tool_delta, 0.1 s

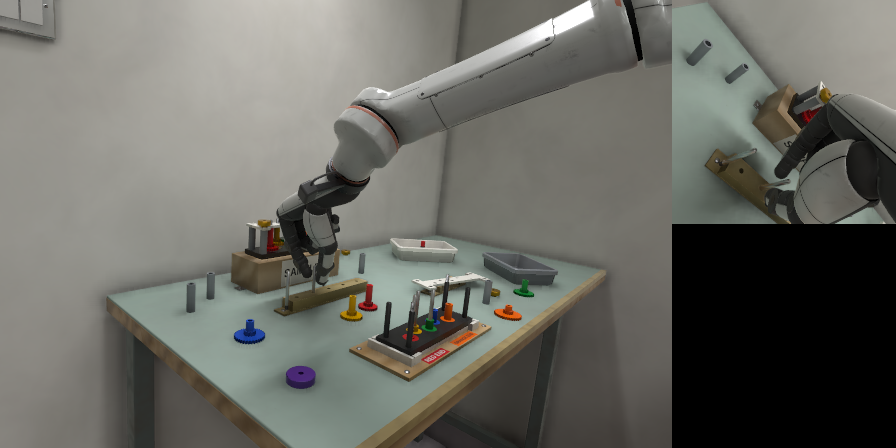R -25 204 690, 15 95 27, -72 -7 69, 4, tips 21 48 176, 22 84 178, 9 62 106, -14 57 94, -30 55 85. Base. Camera 1065, 1 17 99, 100 -7 0

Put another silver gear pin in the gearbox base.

R500500500500500500496t500504500i500496500m500500500r500500500l501500500 B500500500
